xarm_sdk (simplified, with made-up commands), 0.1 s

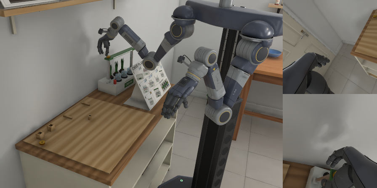R 308 -660 308, 0 0 -100, 15 -99 0, 37, tips 16 20 124, 24 73 125, 6 72 125, -10 40 63, -22 39 57. L 429 146 325, 0 0 -100, -100 0 0, 96, tips 15 12 123, 21 -106 124, 4 -106 125, -13 -107 122, -28 -104 102. Base. Camera 1089 778 835, -54 -71 -45, -81 59 5
right.set_servo_cartesian([308.3, -660.0, 308.0, 179.9, 0.3, 8.7])
right.set_gripper_position(330)
right.move_thumb(15.8, 20.2, 124.2)
right.move_index(23.6, 72.6, 125.3)
right.move_middle(5.7, 72.5, 125.2)
right.move_ring(-9.6, 40.5, 62.6)
right.move_little(-21.6, 39.5, 57.0)
left.set_servo_cartesian([429.2, 145.8, 324.6, 179.9, 0.1, -90.0])
left.set_gripper_position(850)
left.move_thumb(15.1, 12.0, 123.1)
left.move_index(21.1, -105.7, 124.2)
left.move_middle(4.0, -106.2, 125.3)
left.move_ring(-12.5, -106.9, 121.5)
left.move_little(-28.1, -104.4, 102.2)
base.move(0.0, 0.0, 0.0)

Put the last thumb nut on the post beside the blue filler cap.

right.set_servo_cartesian([331.9, -644.3, 300.9, 179.8, -0.1, 13.2])
right.move_thumb(15.9, 20.1, 124.2)
right.move_middle(5.6, 72.6, 125.2)
right.move_ring(-9.7, 40.5, 64.0)
right.move_little(-21.3, 39.6, 58.3)
left.set_servo_cartesian([429.1, 145.9, 324.6, 179.9, 0.0, -90.0])
base.move(0.1, 0.0, 0.0)
